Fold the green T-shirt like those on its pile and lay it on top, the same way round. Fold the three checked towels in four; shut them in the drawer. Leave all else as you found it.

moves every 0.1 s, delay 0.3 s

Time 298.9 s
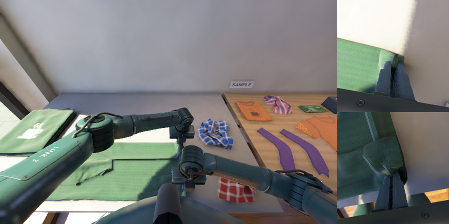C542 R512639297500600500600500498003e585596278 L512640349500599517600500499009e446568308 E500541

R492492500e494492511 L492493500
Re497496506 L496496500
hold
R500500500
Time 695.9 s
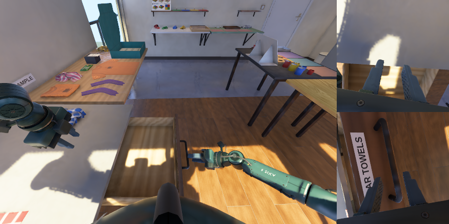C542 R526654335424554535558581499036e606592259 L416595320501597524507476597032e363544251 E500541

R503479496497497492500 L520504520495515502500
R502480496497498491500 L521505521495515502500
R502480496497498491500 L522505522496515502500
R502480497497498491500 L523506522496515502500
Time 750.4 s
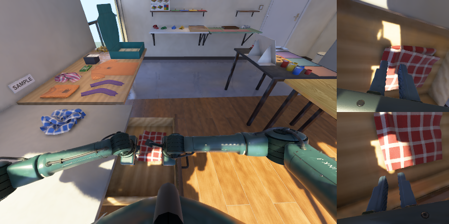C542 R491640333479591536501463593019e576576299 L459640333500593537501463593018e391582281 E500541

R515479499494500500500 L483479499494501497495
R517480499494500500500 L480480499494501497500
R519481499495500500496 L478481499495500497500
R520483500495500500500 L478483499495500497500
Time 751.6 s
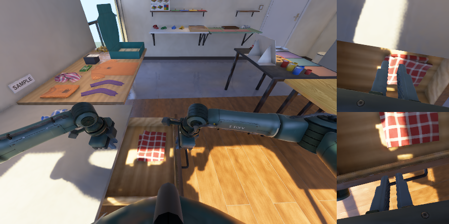C542 R507621332479596517501483598014e591563298 L440621333509598518501482598016e377567275 E500541

hold
hold
L493496496500500501500
L485491491500500501508
L476485485500500502500
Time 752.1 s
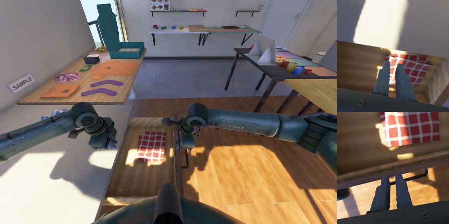C542 R507621332479596517501483598011e590563298 L440621333509598518501482598011e377567275 E500541

L470482482500499503511
L466480481500499503500
L465481483500500503505
L465483486499500503500
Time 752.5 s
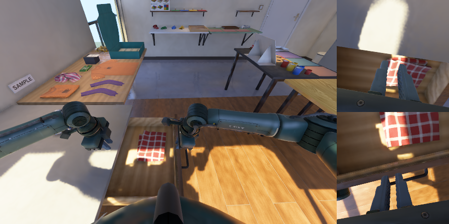C542 R507621332479596517501483598011e591563298 L434617329508598518501482598019e373563270 E500541

L464485488499499503504
L463487492500499502500
L462489495501500502500
L462491499501500502500
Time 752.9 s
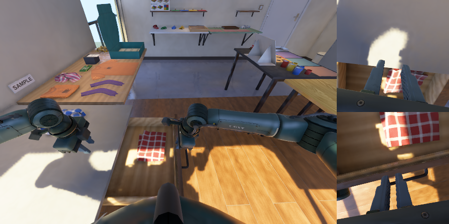C542 R507621332479596517501483598011e591563298 L420610322503598518501482598030e366554258 E500541

L461492500502500501500
L461492500502500500500
L460492500502500500503
L460493501502500500500
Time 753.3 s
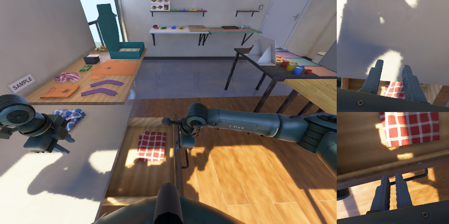C542 R507621332479596517501483598011e591563298 L402604321500598519501481598034e362544245 E500541

L460494502503500500500
L459494502
L458495502502499501500
L461497503502499501500
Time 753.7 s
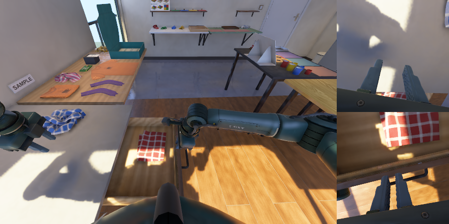C542 R507621332479596517501483598011e590563298 L387602321500598521501479598037e361539239 E500541

L466499502502500500500
L474499502
L482499501501500500500
L491499502
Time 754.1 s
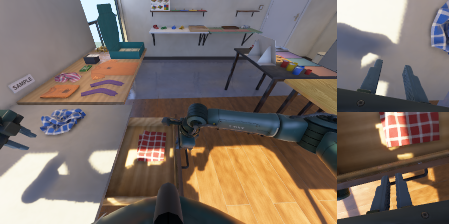C542 R507621332479596517501483598011e591563298 L370600322500597524501476597037e361536235 E500541

hold
L500500500
hold
R501499500500501500500 L501500500
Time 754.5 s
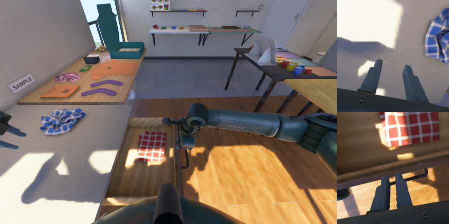C542 R507621332479596517501483598011e591563298 L362600323501597526501474597037e361536234 E500541

R508498499501503500500e508495497 L506499501500500499500
R518497498502505501500 L513498502500500498503e499504501
R530496496502508502500 L521496503500500496500
R539494495502510502503 L527494503499500495500
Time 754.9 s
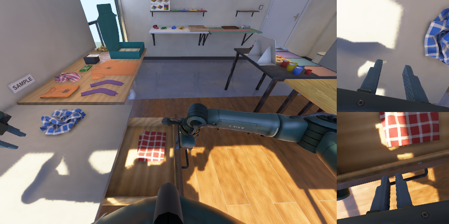C542 R507621332479596517501483598011e591563298 L362600323500597526501474597037e361536234 E500541

R543493495503511502500 L530494503499501494500
R542493495503511502500 L530494504499501494504
R542494495503511503500 L530494504499500494500
R543494496503511502500 L530495504499500494500
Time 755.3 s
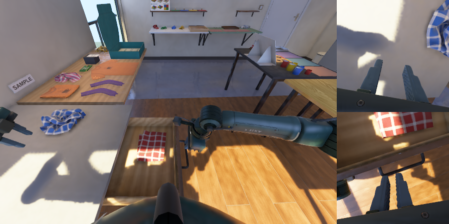C542 R521618330480595523514479597014e605560288 L372598324506597525500475597037e361537236 E500541

R543494495503511502500 L530495503499501494500
R543493495503511502503 L530494503499501494500
R543493495503512503500 L530494504499500494500
R544493495503512502500 L530494504499500495503
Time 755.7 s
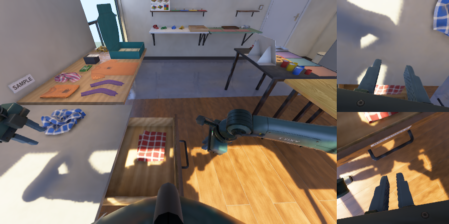C542 R537616328480593530529476593014e615557277 L383596325513596524498476597041e361539238 E500541

R544493496503511502500 L529494504499500495500
R543493496503511502500 L529494503499501494500
R543494495502511502500 L529494503499501494500
R543494495503511502500 L530494504500500494500
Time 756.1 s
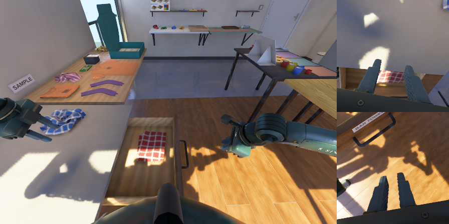C542 R555613326483591538545473585017e625552260 L395593326521595522497478598043e361541242 E500541

R543493495503511502500 L530494504500500494500
R544493495503512502503 L530494504499500494503
R544493495503512502500 L530494503499501494500
R544494495503512503500 L530494504499501494500
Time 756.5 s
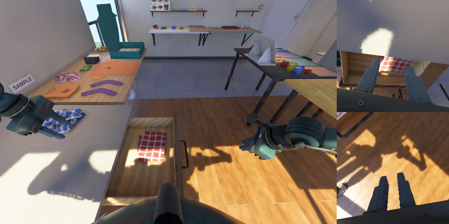C542 R576610323487588545560471574017e630544239 L409590328530593521495480598044e362545248 E500541

R544493495503511503500e499490470 L529494504499500494500
R544493495503511502500 L529494504499500494500
R544493496503511502500 L530494503499501494500e504503515
R543495495503511502500 L529494503499501494503e504503514
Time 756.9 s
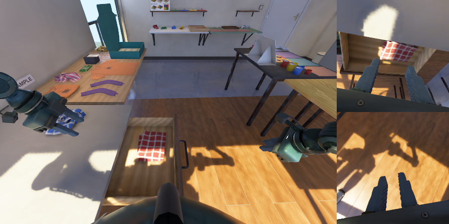C542 R592608321491586550572471563020e631539229 L420588329537591519495481598047e363547253 E500541

R540494495503511502500 L526494504499500495500
R534494495502509502500 L523496503499500496500
R526496497502507501500 L517497502500500497500
R518497498501505500500 L512497501500500497500
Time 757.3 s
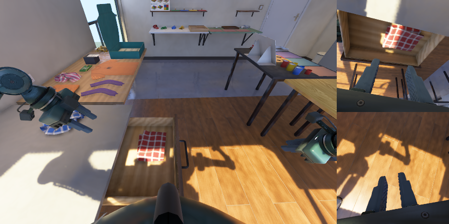C542 R610605319497584555582471550020e629535218 L432585330544588517494483598047e365549259 E500541

R509499499 L506498501
R503500500500501500500
hold
R500500500
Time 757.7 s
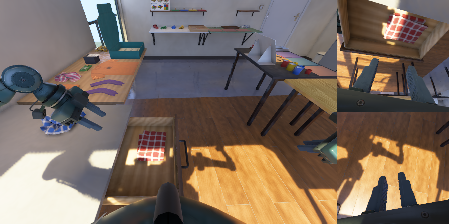C542 R622603317502582557587471539020e628533214 L441583331549586517493485599050e367551264 E500541

B500500501
B498499508
B495496521
B491493537
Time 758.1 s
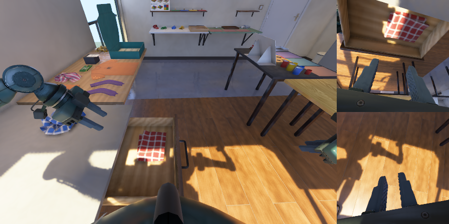C542 R623603317502582557588471539020e628533214 L441583331549586517493485599050e367551264 E500541

B488491551
B485490562
B484488570
B483487573
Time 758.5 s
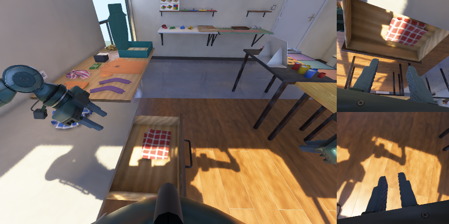C542 R623603317502582557588471539020e627533212 L441584331549586517493485599050e368551267 E500541

B483487574
L501500500 B483488571
B485489565
B487490555
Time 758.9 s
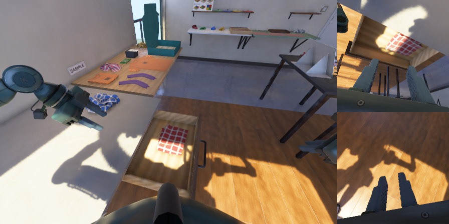C542 R623603317502582557588471539020e627533211 L441583331549585517493485599050e368551268 E500541

B490492543
B493495528
B497498513
B500500509
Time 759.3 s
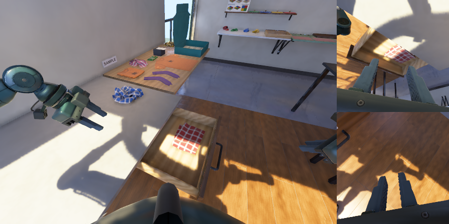C542 R623603317502582557588471539020e627533212 L441583331549585517493485599050e367551267 E500541

B500500517
B499500531
B499500545
B499500557
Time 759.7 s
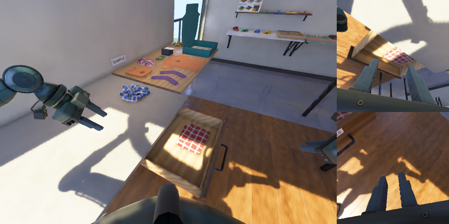C542 R623603317502582557588471539020e628533213 L441583331549586517493485599050e367551265 E500541

B499500566
B498500572
B498500576
B498500577
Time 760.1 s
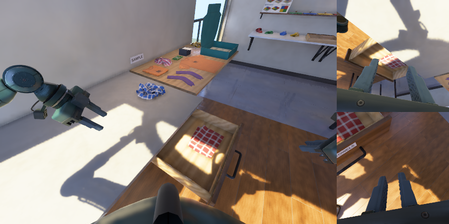C542 R623603317502582557588471539020e628533214 L441584331549586517493485599050e367551264 E500541

B499500575
B499500571
B499500564
B498500555
